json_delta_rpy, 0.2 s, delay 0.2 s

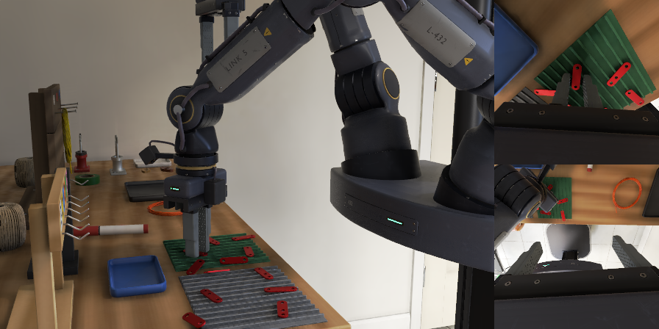R 429 -119 320, 0 0 -100, 0 -100 0, 110. L 506 -16 18, 0 -1 -100, -78 -62 0, 20. Camera 748 782 303, -38 -91 -18, -92 38 0

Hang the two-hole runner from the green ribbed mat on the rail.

{"left": {"position": {"x": -0.1, "y": -0.3, "z": 0.4}, "grip": 0.14}}
